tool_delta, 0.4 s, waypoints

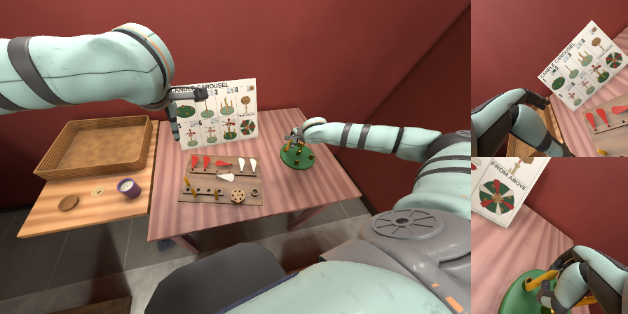R 274 523 482, -4 100 3, 16 -2 99, 3, tips 15 27 90, 15 48 92, 5 38 53. L -144 271 307, 0 100 0, 35 0 -94, 81, tips 13 10 103, 18 -89 104, 3 -90 105. Camera 606, 3 80 60, 100 -4 0

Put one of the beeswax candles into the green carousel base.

R502500500500500500497t501506498i500495497m500500500 L500500500500500500500
